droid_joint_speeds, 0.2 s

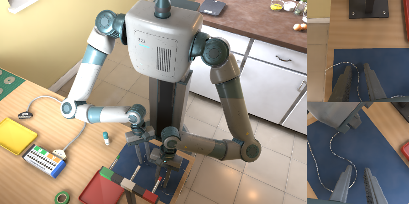R joints 44 15 -82 125 -150 96 53, 412 70 39, 28 25 -93, 67 -74 0, 29. L joints 29 37 -54 131 27 -102 -113, 487 185 40, 36 1 -93, 5 -100 0, 29. Torso joints 780. Camera 875 309 1091, -59 -25 -77, -39 92 0

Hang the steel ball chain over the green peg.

[-0.03, 0.01, -0.03, -0.03, -0.04, -0.05, -0.01, 0.78, -0.02, -0.02, -0.05, -0.04, -0.05, 0.00, 0.00, 0.78, 0.000]
